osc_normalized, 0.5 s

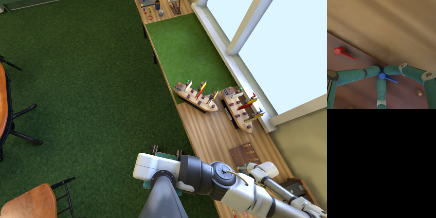R 125 -561 25, 0 0 -100, 86 51 0, 8, tips 0 -9 200, 9 5 200, -10 6 201. Base. Camera 27 -1 1194, 35 8 -93, 21 -98 -1

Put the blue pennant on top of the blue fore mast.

[0.082, 0.056, 0.246, 0.001, 0.001, 0.026, 1.00, 0.000, 0.000, 0.000, -0.001, -0.001, -0.006, 0.000, 0.000, 0.000, 0.000, 0.000, 0.000]
